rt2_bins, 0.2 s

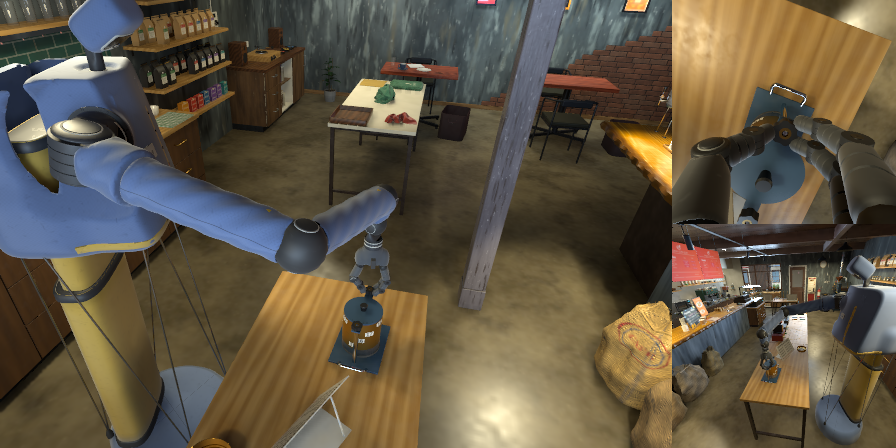R 814 -107 188, 1 -1 -100, 100 -7 1, 20, tips 0 -22 176, 15 22 177, -15 18 176. Base. Camera 585 -1206 1146, 8 84 -53, 100 -8 3

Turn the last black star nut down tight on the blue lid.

0 128 128 129 128 128 128 246 128 122 130 128 132 129 128 131 129 128 128 128
